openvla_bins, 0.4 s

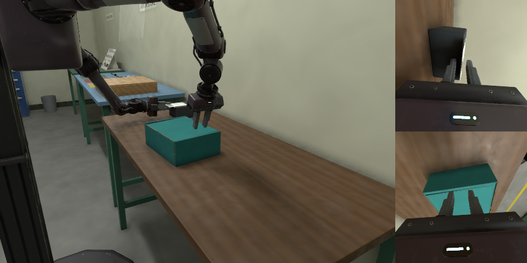R 9 -26 959, -16 79 59, -88 16 -45, 28. L -172 -150 1565, 89 -6 45, 8 -96 -29, 20. Base. Camera 446, 0 -94 -33

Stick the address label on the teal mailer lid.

128 128 128 128 128 128 66 128 129 128 129 128 128 27 128 128 128
